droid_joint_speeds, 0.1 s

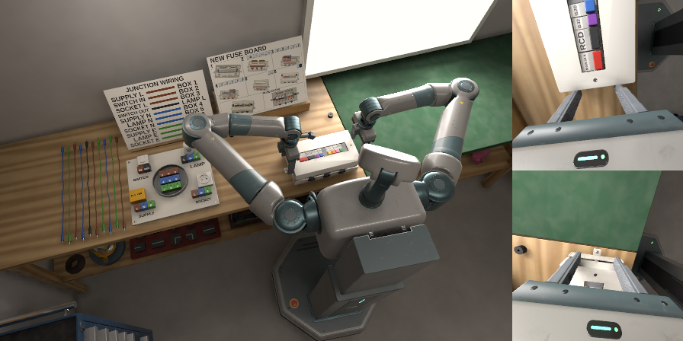R joints 92 41 -93 134 -89 89 0, 432 -159 74, 0 -1 -100, -100 -7 0, 80. L joints 102 39 -104 138 -88 79 11, 410 154 74, 0 1 -100, -100 -7 0, 80. Torso joints 617. Base. Camera -301 381 1408, 46 -6 -88, -18 -98 -3

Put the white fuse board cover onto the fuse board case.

[-0.01, 0.01, 0.00, 0.00, -0.01, 0.00, -0.01, 0.37, -0.02, 0.00, -0.01, 0.00, -0.02, 0.00, 0.00, 0.38, 0.000, 0.000, 0.000, 0.00]
